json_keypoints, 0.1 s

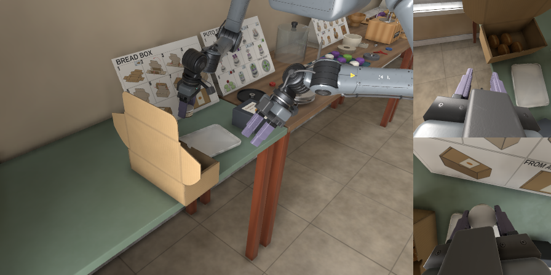R 376 -248 882, 6 -17 -98, -94 -35 0, 56. L 450 119 971, 60 -23 -76, -36 -93 0, 43. Camera 1133 603 1520, -59 -58 -56, -70 71 1
{"right": {"points": [368.5, -227.2, 999.7, 411.4, -234.5, 881.6, 340.3, -261.0, 881.8]}, "left": {"points": [377.4, 146.6, 1063.1, 438.5, 89.9, 971.2, 461.1, 148.5, 971.5]}}

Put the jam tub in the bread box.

{"right": {"points": [400.2, -213.2, 1031.7, 441.5, -219.4, 913.6, 375.3, -247.4, 913.8]}}
